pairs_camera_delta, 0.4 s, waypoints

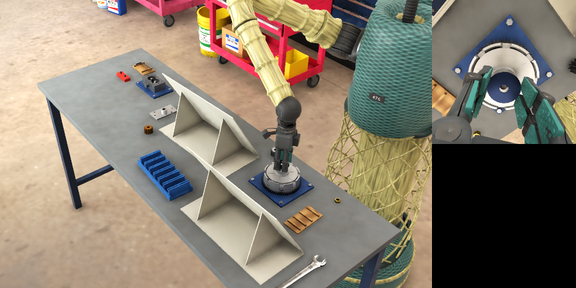R 243 65 1838, 0 79 62, 33 -58 74, 46. Camera 1301, -1 -79 -62

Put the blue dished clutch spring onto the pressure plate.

position x=+1 y=+7 z=+4 grip=-3
